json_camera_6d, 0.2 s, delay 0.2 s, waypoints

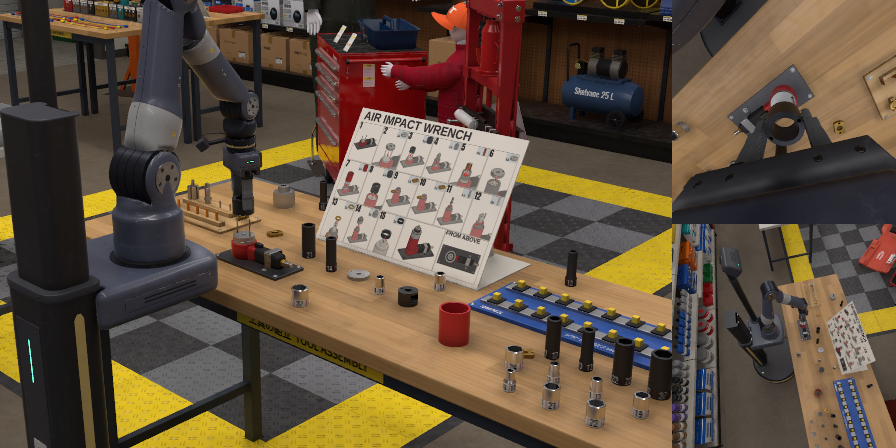R -212 -52 2267, 0 94 33, -45 -29 84, 50. Base. Camera 833, 0 -95 -33
{"arm": {"position": [-0.212, -0.052, 2.267], "rotation": [-0.892, 0.148, -0.427, -0.452, -0.292, 0.843], "gripper": 0.050}, "base": [0.000, 0.000, 0.000]}

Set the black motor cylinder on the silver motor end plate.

{"arm": {"position": [-0.211, -0.050, 2.268], "rotation": [-0.893, 0.148, -0.426, -0.451, -0.292, 0.843], "gripper": 0.040}, "base": [0.000, 0.000, 0.000]}
